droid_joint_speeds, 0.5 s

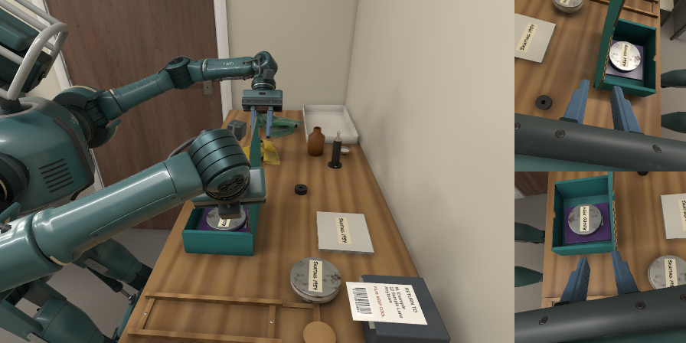R joints 104 40 -87 67 -49 88 -66, 548 -167 197, -5 63 -77, 99 13 4, 30. L joints 109 38 -101 61 -36 81 -69, 571 167 192, -2 -70 -72, -100 2 0, 30. Torso joints 301. Base. Camera 635 -630 539, -8 86 -50, 100 8 -2

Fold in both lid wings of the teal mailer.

[-0.08, -0.01, 0.02, -0.07, 0.05, -0.14, 0.13, 0.72, 0.00, 0.00, 0.00, 0.00, 0.00, 0.00, 0.00, 0.73, 0.000, 0.000, 0.000, 0.000]
